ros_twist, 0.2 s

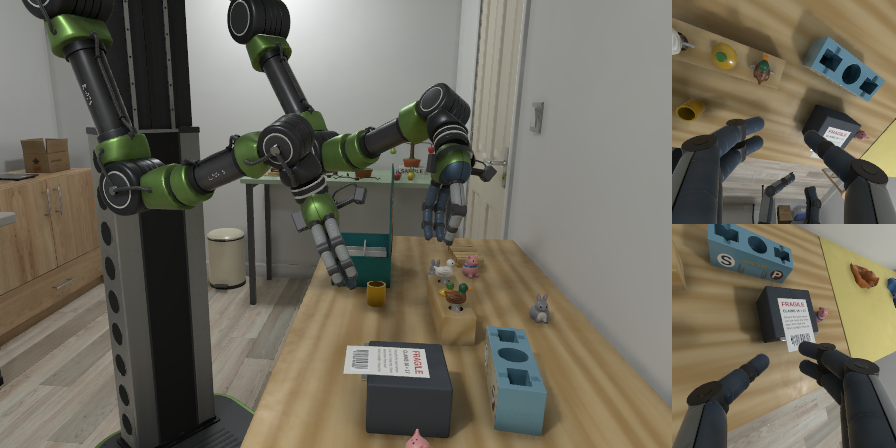R 630 -52 162, 64 -15 -75, 43 -75 51, 32, tips 0 -25 146, 12 24 146, -12 24 147. L 691 126 209, 4 -21 -98, 79 -59 16, 43, tips 0 31 146, 12 -30 146, -12 -30 146. Base. Camera 1099 -583 423, -66 71 -24, 73 68 1

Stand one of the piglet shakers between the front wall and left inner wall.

right_twist: {linear: {x: -0.002, y: -0.001, z: 0.001}, angular: {x: 0.00, y: 0.00, z: 0.00}}
right_gripper: {position: 0.031}
right_thumb: {thumb_x: 0.000, thumb_y: 0.000, thumb_z: 0.000}
right_index: {index_x: 0.000, index_y: 0.000, index_z: 0.000}
right_middle: {middle_x: 0.000, middle_y: 0.000, middle_z: 0.000}
left_twist: {linear: {x: -0.002, y: -0.001, z: 0.002}, angular: {x: 0.00, y: 0.00, z: 0.00}}
left_gripper: {position: 0.044}
left_thumb: {thumb_x: 0.000, thumb_y: 0.000, thumb_z: 0.000}
left_index: {index_x: 0.000, index_y: 0.000, index_z: 0.000}
left_middle: {middle_x: 0.000, middle_y: 0.000, middle_z: 0.000}
cmd_vel: {linear: {x: 0.196, y: -0.254}, angular: {z: 0.01}}
